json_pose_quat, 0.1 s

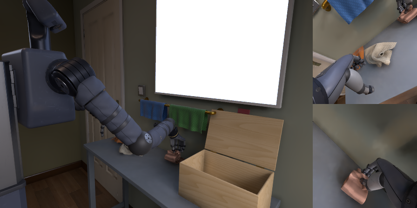R 650 -254 52, -1 0 -100, 100 6 -1, 3, tips 17 39 123, 21 58 126, 4 57 125, -13 52 122, -27 54 110. L 454 139 130, 0 -1 -100, -99 14 0, 73, tips 15 -3 125, 21 -91 126, 4 -91 125, -12 -92 122, -28 -93 108. Camera -224 -815 506, 77 62 -15, 63 -77 1
{"right": {"position": [0.650, -0.254, 0.052], "rotation": [0.003, -0.685, -0.728, 0.001], "gripper": 0.003, "thumb": [0.017, 0.039, 0.123], "index": [0.021, 0.058, 0.126], "middle": [0.004, 0.057, 0.125], "ring": [-0.013, 0.052, 0.122], "little": [-0.027, 0.054, 0.110]}, "left": {"position": [0.454, 0.139, 0.130], "rotation": [0.001, 0.656, -0.755, 0.003], "gripper": 0.073, "thumb": [0.015, -0.003, 0.125], "index": [0.021, -0.091, 0.126], "middle": [0.004, -0.091, 0.125], "ring": [-0.012, -0.092, 0.122], "little": [-0.028, -0.093, 0.108]}}

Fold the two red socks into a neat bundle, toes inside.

{"right": {"position": [0.653, -0.254, 0.049], "rotation": [-0.001, -0.690, -0.724, 0.000], "gripper": 0.000, "thumb": [0.017, 0.056, 0.117], "index": [0.020, 0.047, 0.121], "middle": [0.005, 0.053, 0.123]}, "left": {"index": [0.021, -0.090, 0.126], "little": [-0.027, -0.092, 0.108]}}
